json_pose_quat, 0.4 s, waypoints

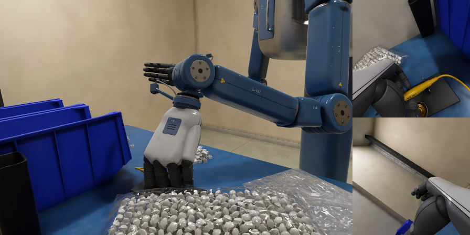R 655 -31 290, 74 66 16, 65 -75 11, 136, tips 21 -15 175, 30 148 177, 6 149 178, -18 150 173, -40 147 146. L 605 578 34, -6 -22 -97, -51 -83 22, 18, tips 24 -39 154, 24 -94 156, 9 -62 104, -14 -57 91, -30 -56 82. Camera 579 1109 342, 0 -97 -25, -100 1 -6
{"right": {"position": [0.655, -0.031, 0.290], "rotation": [0.229, -0.592, -0.265, -0.726], "gripper": 0.136, "thumb": [0.021, -0.015, 0.175], "index": [0.030, 0.148, 0.177], "middle": [0.006, 0.149, 0.178], "ring": [-0.018, 0.150, 0.173], "little": [-0.040, 0.147, 0.146]}, "left": {"position": [0.605, 0.578, 0.034], "rotation": [0.114, 0.958, -0.264, 0.003], "gripper": 0.018, "thumb": [0.024, -0.039, 0.154], "index": [0.024, -0.094, 0.156], "middle": [0.009, -0.062, 0.104], "ring": [-0.014, -0.057, 0.091], "little": [-0.030, -0.056, 0.082]}}

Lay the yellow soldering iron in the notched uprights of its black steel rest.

{"right": {"position": [0.656, -0.031, 0.290]}, "left": {"position": [0.605, 0.578, 0.064], "gripper": 0.026, "thumb": [0.023, -0.033, 0.154], "index": [0.023, -0.101, 0.156], "middle": [0.009, -0.062, 0.106], "ring": [-0.014, -0.057, 0.094], "little": [-0.030, -0.056, 0.084]}}
